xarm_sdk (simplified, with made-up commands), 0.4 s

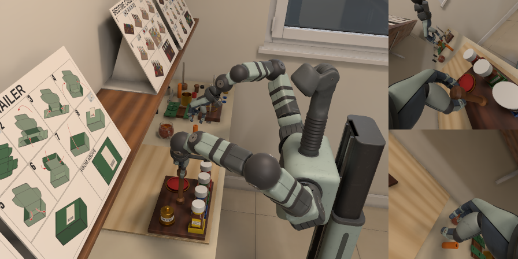R 462 -265 181, 0 0 -100, 99 -12 0, 14, tips 13 21 104, 13 58 105, 5 37 62, -8 34 55. L 465 71 163, 2 0 -100, -17 98 -1, 27, tips 12 -18 104, 20 -57 106, 6 -59 105, -8 -36 47. Base. Camera 320 1165 977, 9 -86 -51, -99 -14 6
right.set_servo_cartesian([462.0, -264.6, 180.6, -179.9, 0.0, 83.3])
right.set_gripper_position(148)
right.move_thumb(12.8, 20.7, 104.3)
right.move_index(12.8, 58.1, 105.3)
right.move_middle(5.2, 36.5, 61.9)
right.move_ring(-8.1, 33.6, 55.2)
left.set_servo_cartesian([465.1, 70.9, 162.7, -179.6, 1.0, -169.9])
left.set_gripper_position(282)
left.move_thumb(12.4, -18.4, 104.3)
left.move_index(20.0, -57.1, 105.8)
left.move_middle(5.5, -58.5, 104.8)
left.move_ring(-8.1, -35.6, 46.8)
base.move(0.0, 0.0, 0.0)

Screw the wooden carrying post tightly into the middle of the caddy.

right.set_servo_cartesian([461.8, -265.1, 180.5, -179.9, 0.0, 83.3])
right.move_thumb(12.7, 20.9, 104.3)
right.move_index(12.8, 57.4, 105.3)
right.move_middle(5.2, 35.9, 61.5)
right.move_ring(-8.1, 33.6, 55.3)
left.set_servo_cartesian([464.6, 71.2, 162.2, -179.5, 1.0, -192.0])
left.set_gripper_position(278)
left.move_thumb(11.9, -17.9, 104.3)
left.move_index(19.4, -57.3, 105.8)
left.move_middle(6.1, -59.1, 104.9)
left.move_ring(-8.1, -35.2, 47.1)
base.move(0.1, 0.0, 0.0)
